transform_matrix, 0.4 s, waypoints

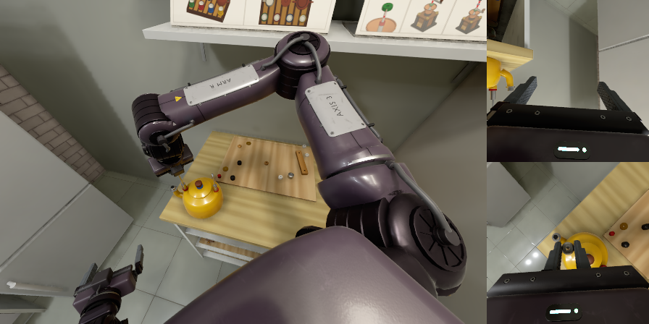R 539 -59 215, 44 0 -90, 0 -100 0, 22. L 426 203 85, 88 -9 -47, 16 98 9, 110. Base. Head -35 48. Camera 118 -45 648, 55 -38 -74, -57 -82 0
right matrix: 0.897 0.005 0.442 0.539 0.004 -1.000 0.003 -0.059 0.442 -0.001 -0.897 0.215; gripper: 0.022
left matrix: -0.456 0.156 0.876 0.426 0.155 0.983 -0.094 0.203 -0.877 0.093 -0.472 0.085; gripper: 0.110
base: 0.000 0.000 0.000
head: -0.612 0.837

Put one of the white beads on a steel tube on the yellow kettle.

right matrix: 0.900 0.016 0.436 0.539 0.012 -1.000 0.011 -0.059 0.436 -0.005 -0.900 0.211; gripper: 0.000
left matrix: -0.456 0.156 0.876 0.427 0.155 0.983 -0.094 0.202 -0.876 0.093 -0.473 0.085
head: -0.610 0.837
